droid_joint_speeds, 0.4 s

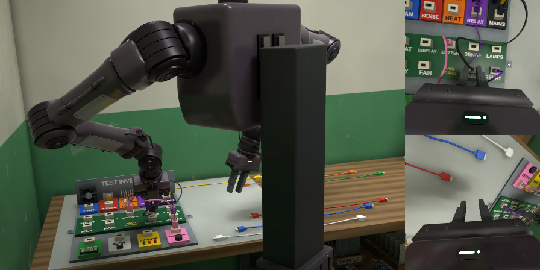R joints 44 86 -107 135 -15 -34 -66, 243 -220 941, 25 23 -94, 13 96 27, 30. L joints 57 29 -101 101 -33 -44 101, 418 -15 911, 38 -27 -88, -58 -82 0, 17. Torso joints 905. Base. Camera -612 840 1442, 66 -71 -23, -74 -67 -5

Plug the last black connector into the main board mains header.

[0.02, -0.04, 0.02, -0.02, -0.16, -0.05, -0.18, 0.73, -0.02, -0.01, -0.03, -0.04, 0.06, 0.01, -0.04, 1.00, 0.000, 0.000, 0.000, 0.000]
